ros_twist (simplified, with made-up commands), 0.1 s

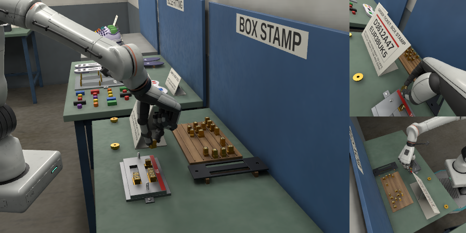R 564 49 81, -11 -1 -99, 62 78 -8, 2, tips 21 50 177, 23 83 179, 9 62 94, -14 59 84, -31 58 76. Base. Camera 810 -1025 563, -15 92 -35, 99 15 -4

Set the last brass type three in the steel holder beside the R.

twist: {linear: {x: -0.067, y: -0.265, z: -0.011}, angular: {x: -0.25, y: 0.06, z: -1.25}}
gripper: {position: 0.000}
thumb: {thumb_x: 0.000, thumb_y: 0.000, thumb_z: 0.000}
index: {index_x: 0.000, index_y: 0.000, index_z: 0.000}
middle: {middle_x: 0.000, middle_y: 0.000, middle_z: 0.000}
ring: {ring_x: 0.000, ring_y: 0.000, ring_z: 0.000}
little: {little_x: 0.000, little_y: 0.000, little_z: 0.000}
cmd_vel: {linear: {x: 0.000, y: 0.000}, angular: {z: 0.00}}
